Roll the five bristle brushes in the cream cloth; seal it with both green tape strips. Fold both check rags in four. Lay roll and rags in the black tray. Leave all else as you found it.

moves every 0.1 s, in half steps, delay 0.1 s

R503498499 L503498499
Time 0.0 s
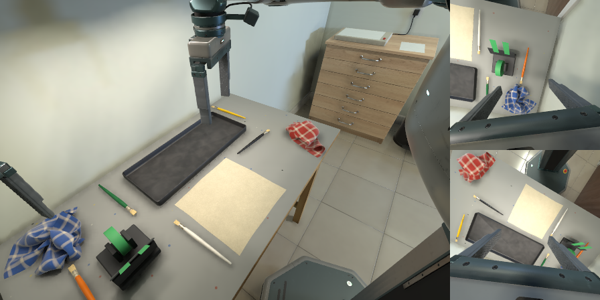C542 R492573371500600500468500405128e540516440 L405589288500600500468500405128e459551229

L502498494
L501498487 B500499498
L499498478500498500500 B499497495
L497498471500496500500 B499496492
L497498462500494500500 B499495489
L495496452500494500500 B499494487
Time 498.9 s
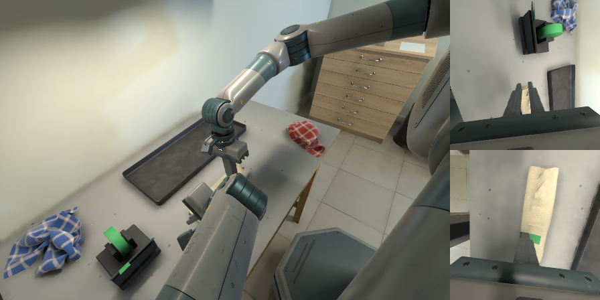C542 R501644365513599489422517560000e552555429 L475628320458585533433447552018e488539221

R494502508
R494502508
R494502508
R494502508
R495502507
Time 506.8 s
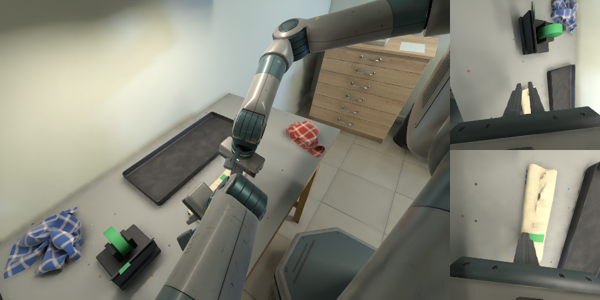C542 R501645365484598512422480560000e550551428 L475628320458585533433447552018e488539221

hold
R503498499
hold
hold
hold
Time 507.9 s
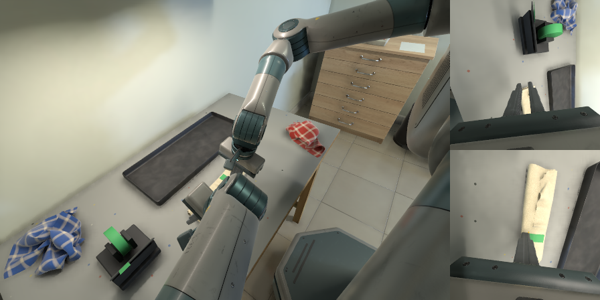C542 R501645365484598513423479560000e550551427 L475628320458585533433447552018e488539221

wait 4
R502500501 L498490495
R502496501498498499500 L492482488
R502490501497498497500 L482466477
R501484503495500496500 L474452465
R500478504495500496500 L467444455
R502478505495500496500 L462442451
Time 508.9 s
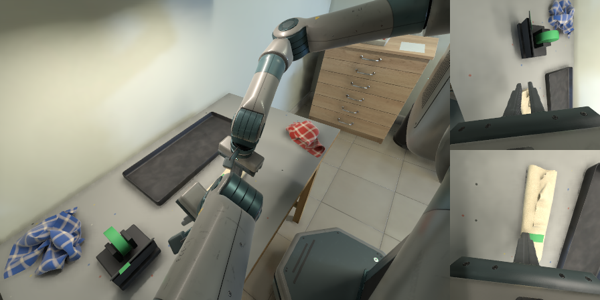C542 R501644365485598511422481560000e550550428 L472624316458585532433447552018e491535217

R501480507496500494500 L458446447
R499482506494500493500 L455452443499502502500
R499484508494500493500 L450462439
R499486506494500493500 L449472437
R499486508496500494500 L445484435503500503500
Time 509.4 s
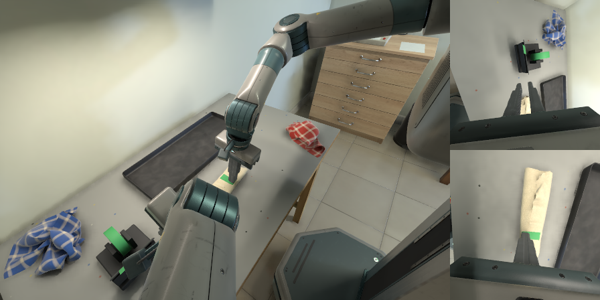C542 R500640367490599508421487560000e551548430 L462613304458585533434447552018e502523205

R499486508496500494500 L445496435504500506500
R499486508496500494500 L444506437507500509500e535482474
R499488506495500496500 L448510445510500513500e531488479
R499490506495500496500 L458508460510500513500e522496485
L474506474509500510500
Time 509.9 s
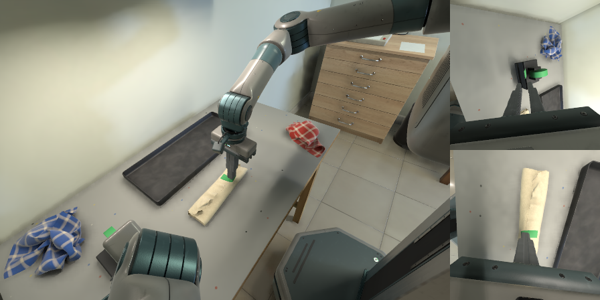C542 R499638368494600504421493561000e551546432 L450613291454581536436442551018e511517198

R501494503 L488502488
hold
hold
R502498501
hold
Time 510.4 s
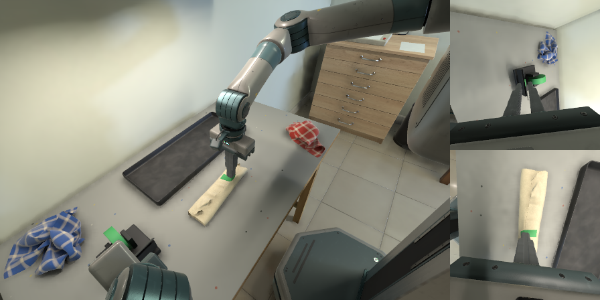C542 R499637369496600503421495561000e552546432 L446614287451578539439437548018e513517197

hold
R504500500
R505502498503500503500
R507504494504500506500
R507506490507500509500
R507508490509500510500
R509512489509500510500
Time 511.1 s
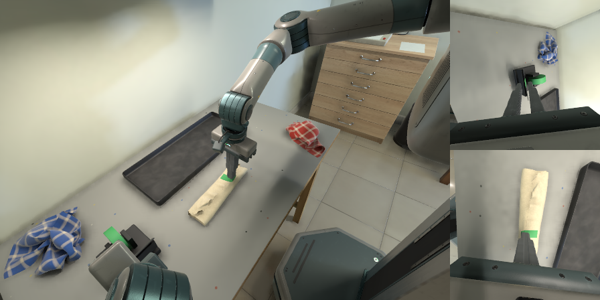C542 R499638368493600505421491561000e551546432 L446614287451578539439437548018e513517197

R508512491509500510500
R508514491508500512500
R508514492508500512500
R507516494509500510500
R503516497509500510500
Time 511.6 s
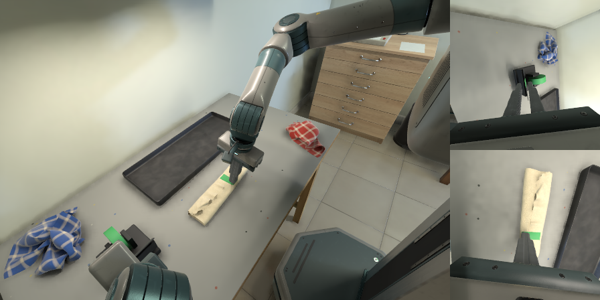C542 R501641366484598511422481560000e550548429 L446614287451578539439437548018e513517197

R503516497507500509500
R503514499506500507500
R504510500
hold
R502500501501500503500
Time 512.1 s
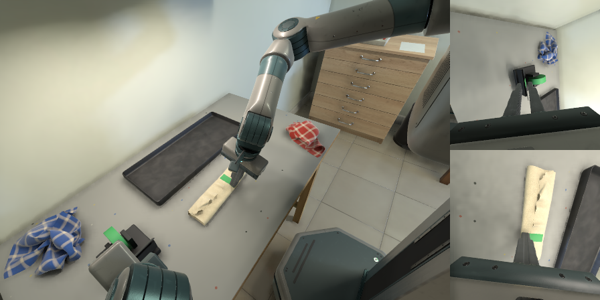C542 R501644365479596516423473558000e550550426 L446614287451578539439437548018e513517197

R502498501
hold
R502498501500500500500
hold
hold
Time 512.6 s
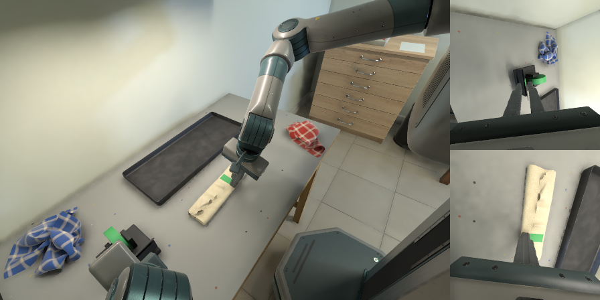C542 R501645365478596517424472558000e550550426 L446614287451578539439437548018e513517197

hold
R502498501498500499500
R502500501497500497500
R502500501496500494500
R503502499494500493500
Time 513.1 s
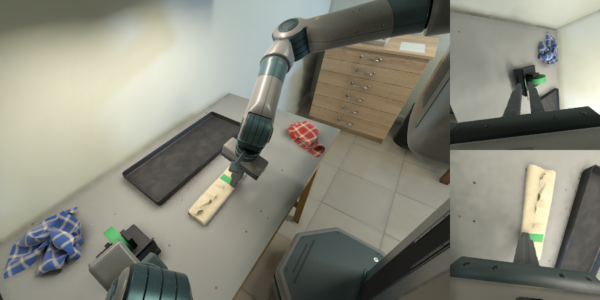C542 R501645365479596516423474559000e550550427 L446614287451578539439437548018e513517197

R503500499494500493500
R502502501
R502502501497500497500
hold
hold
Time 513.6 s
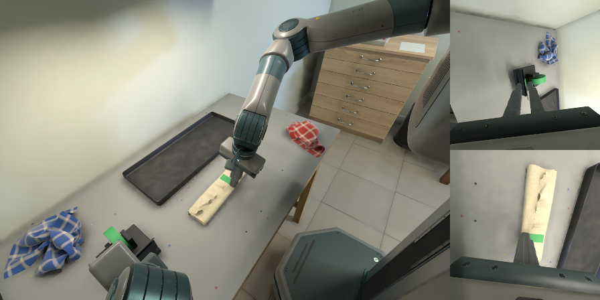C542 R501645365483598513422479559000e550550427 L446614287451578539439437548018e513517197

hold
R504502500500500500514
R504502500500500500508
R505502498
R505500498
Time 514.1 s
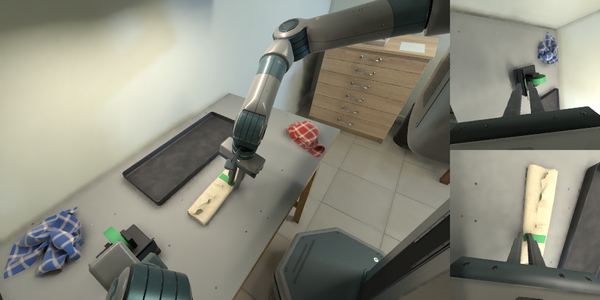C542 R501645365483598512422479559012e551551427 L446614287451578539439437548018e513517197

R507500499
R507500499500500500505
R507500499
R505500498500500500503
R505500498
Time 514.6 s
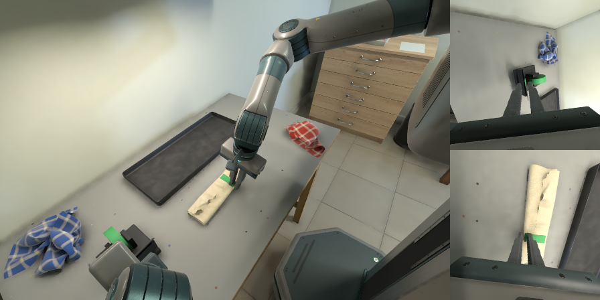C542 R502646365483598512422479559012e551551427 L446614287451578539439437548018e513517197

R505500498
R506500496
R506500496500500500505
R506500496
hold
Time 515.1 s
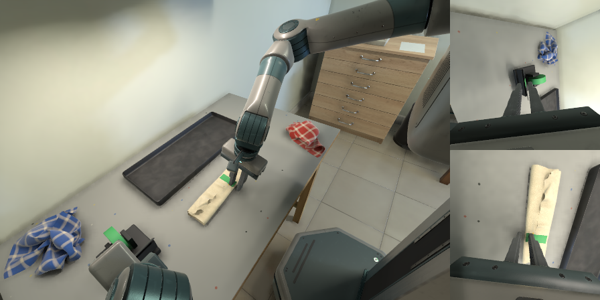C542 R503646364483598512422479559020e551551427 L446614287451578539439437548018e513517197

hold
hold
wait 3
R504496502
R502494501 L501500503
R500488504 L498502504
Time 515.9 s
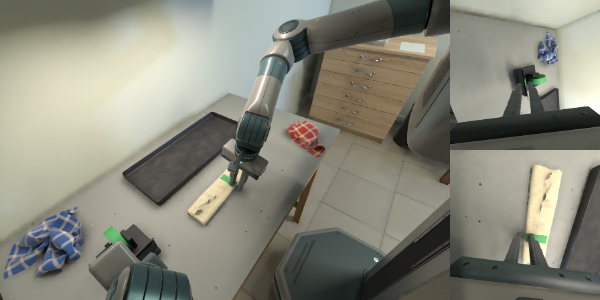C542 R503646364484598513422479559020e551551427 L446614287451578539439437548018e513517197

R498482506499500497500 L498506506
R497478507497500497500 L498508506
R497478507494500493500 L498508506
R498478510492500492500 L497508507
R497480512493500491500 L495508507
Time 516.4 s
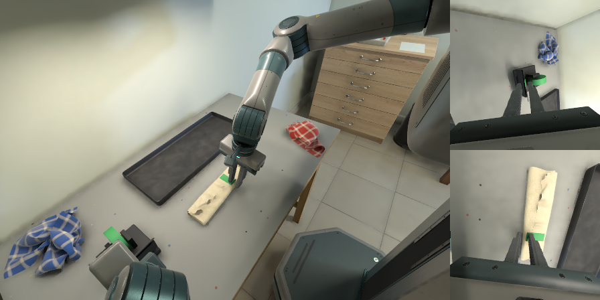C542 R502642365486598511422483560020e551549428 L445616288451578539439437548018e511518198

R497480512493500491500 L495510507
R497480512491500490500 L496510505
R497480512491500490500 L496510505
R497480512491500490500 L498508506
R497480512491500490500 L497508507
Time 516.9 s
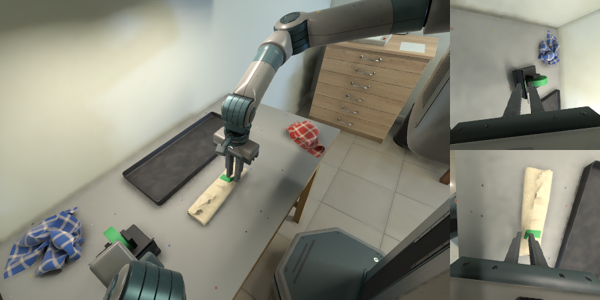C542 R501638367494600505421492560020e551547431 L443618289451578539439437548018e509519199

R498482510493500491500 L498506506
R496486509494500493500 L497504503
R499490506495500496500 L499502502
hold
hold
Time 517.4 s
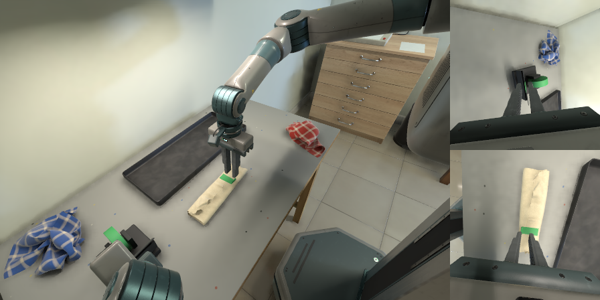C542 R500635369500600500420500561020e552546433 L442620290451578539439437548018e507520200

L502498501
hold
L502498501
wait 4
L504498502
hold
hold
hold
L504496500499500502492
L504496500499500502482
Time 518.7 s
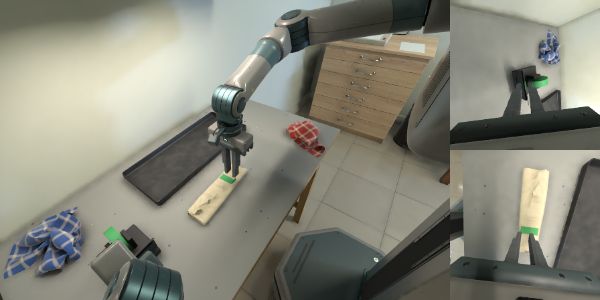C542 R500635369500600500420500561020e552546433 L442620290451578539439437548018e507520201

hold
L503494499
hold
hold
hold
hold
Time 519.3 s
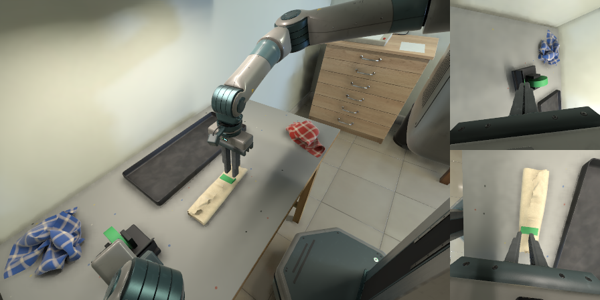C542 R500635370500600500420500561020e552546433 L442620291450578538439437549002e507520201

L502494501
hold
L498490504
L498488504
L496484505
L498484504500498500500
L498480504
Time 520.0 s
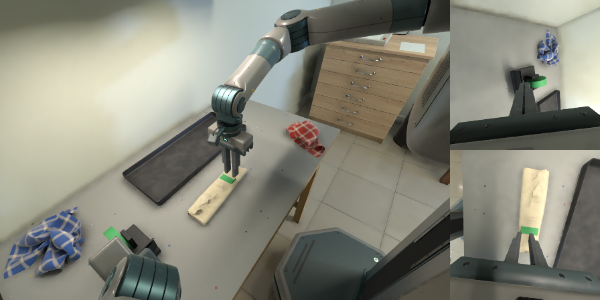C542 R500635370500600500420500561020e552546434 L441619291450578538439437549002e507520201

L498478504
L498476504
L498476504
L501480503
L501478503
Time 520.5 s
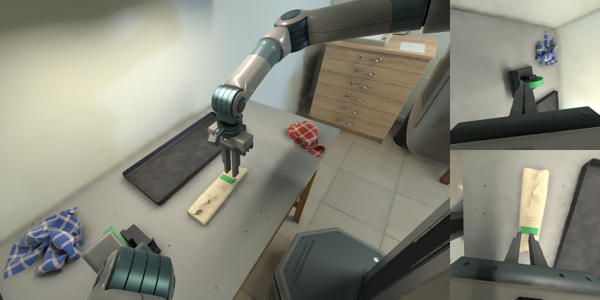C542 R500635369500600500420500561020e552546434 L440616292450578538439438548002e507520201

L501478503
L501480503
L502486501
L502492501
hold
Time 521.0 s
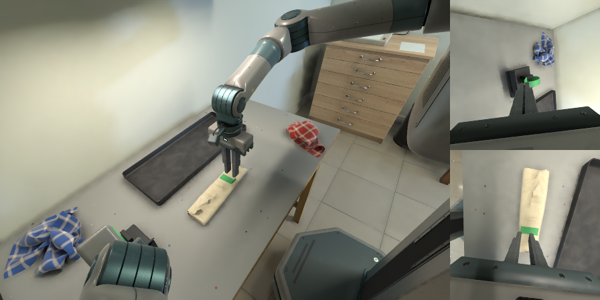C542 R500635369500600500420500561020e552546433 L440612293450578538439437548002e508519200

hold
hold
hold
hold
hold
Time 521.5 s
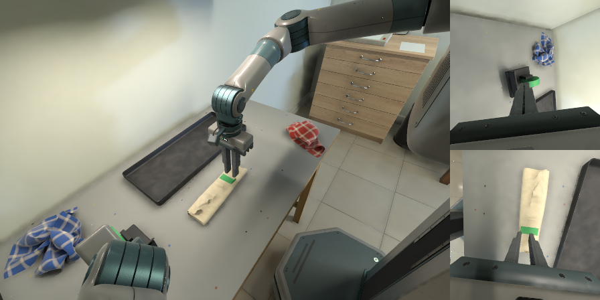C542 R500635369500600500420500561020e552546433 L439612293450578538439437548002e508519200

hold
R501496503501500498503 L508488508499500497500
R500494504499500497495 L514478517495500496500
R497492507495500496500 L530472541493500491500
R495490511494500493496 L548478566492500488500
R494490515492502492500 L560492587490500487500
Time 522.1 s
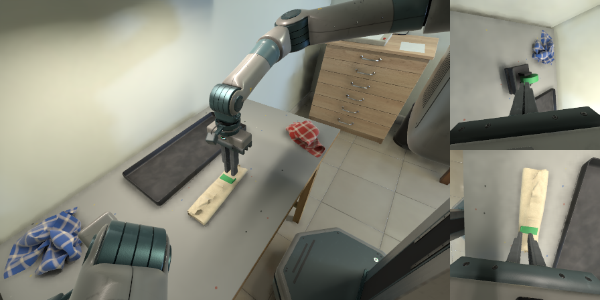C542 R499635370502600499421502561011e552546433 L442609297453580536437440549002e507520201

R491488516493500491500 L566504594491498490500
R491490516493500491500 L570514595492498492500
R489488515493500491496 L571520594496500494500
R488490512493500491500 L573526594498500495500
R488490512491500492500 L572530592
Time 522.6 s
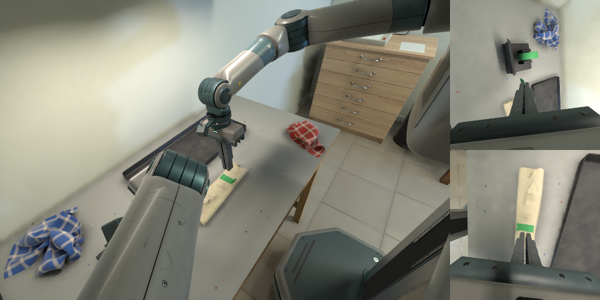C542 R497633373509599493421512561004e552546434 L456611317458585532432448552002e493528213

R486490513492500492500 L572532590500500500500e438558598
R483492514493500491495 L573534588501500503500
R482492512493500491500 L574536586504500506500
R480494511493500491500 L575538583506500507500
R481494509492500492500 L574538580507500509500
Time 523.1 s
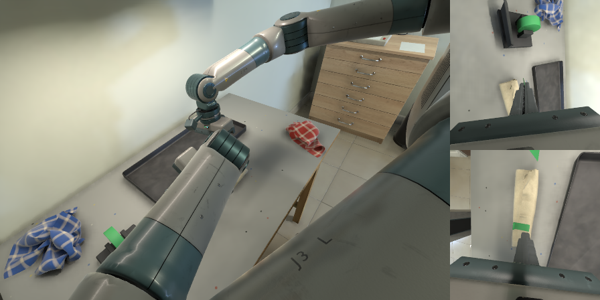C542 R492631376517598488422521560000e551546431 L470619337457584532433446551002e480541233

R480494507492500492500 L572536575507500509500
R484496506494500493500 L559528560508500508500
R489498504 L541520542506500507500
R496498500 L523508523
hold
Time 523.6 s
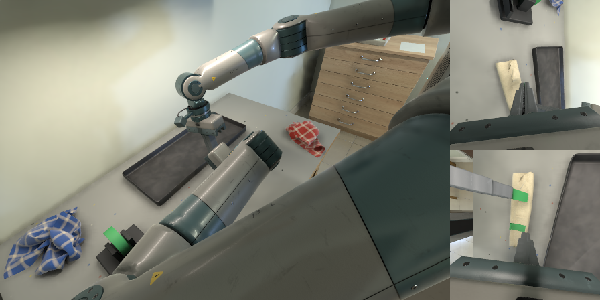C542 R488631377522596483424528558000e549547426 L482626350452580536436440549002e476557251

hold
L503498499
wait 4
L503498499
hold
hold
R500498500 L502500501
R497498497 L502504501
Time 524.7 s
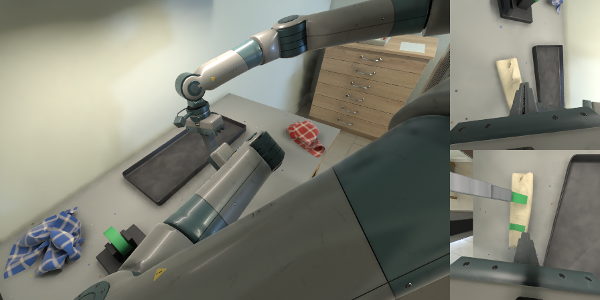C542 R488631377522596483424527559000e548547425 L483626351452580537437440548002e476559253

R491498492 L503510499501500503500e500500500
R487498486 L503514497
R481500483 L505516498503500503500
R480500481 L505518498
R480500481 L507518499503500503500
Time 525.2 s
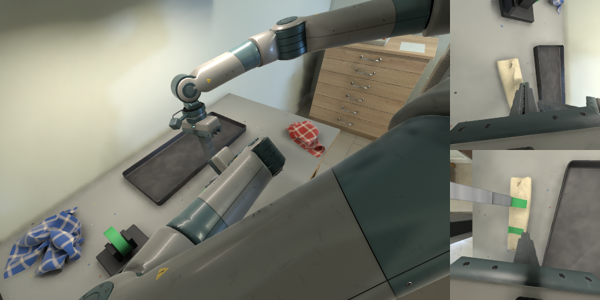C542 R485631375522596483424528559000e547547421 L483629350451579537437438548002e476560253

R482500481 L505518498503500503500
R483502479 L505518498505500504500
R483502479 L505518498504500506500
R482502477 L508516497504502506500
R483502479 L510516498504502506500
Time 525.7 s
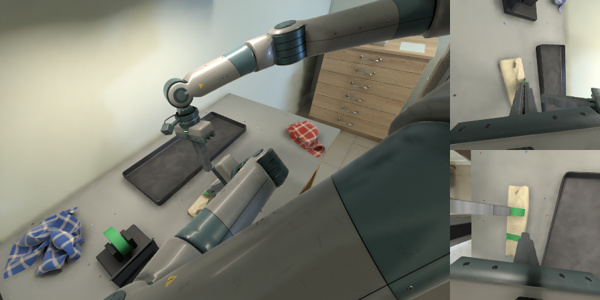C542 R480632370522596483424528558000e544548412 L484634350448576539439435546002e478563252

R483502478 L511514496506500507500
R485502478 L511514496506500507500
R486502477e491512444 L511514494506500507500
R491502481e496522448 L509514493506500507500
R497502486e501526463 L512514492506500507500
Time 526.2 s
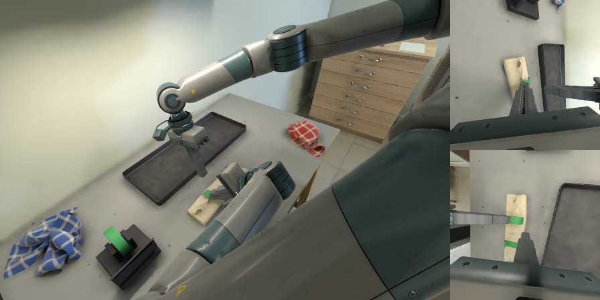C542 R476633365522596483424528558000e541548402 L485637349445572542443431544002e481567250

R501500494e503516477 L511512494506500507500
hold
hold
hold
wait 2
L503498499
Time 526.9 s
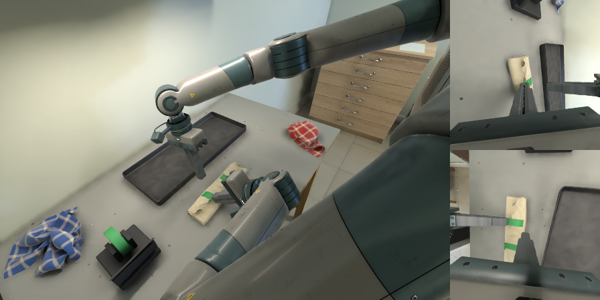C542 R475633364522596483424527559000e542552399 L487640348443569544445428542002e483570249

R506496501
hold
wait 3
R505498498
R507500494499500502500 L502500501
R507502488498500504500 L503500499501500503500
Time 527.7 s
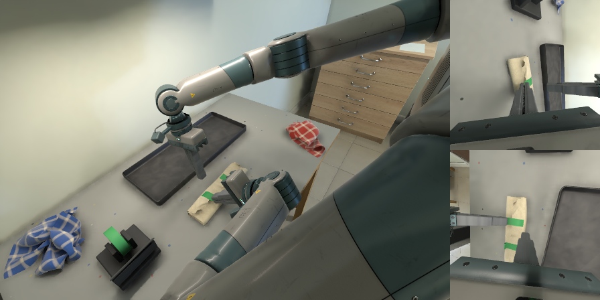C542 R476633364522596483424527559000e542552399 L487640348443569544445428542002e483570249

R510506482498502506500 L504502500
R511506479498502506500 L505502498501500503500
R515508476498500506500 L504502500501500503500
R514508478498500506500 L504502500
R512508477 L504502500503500503500
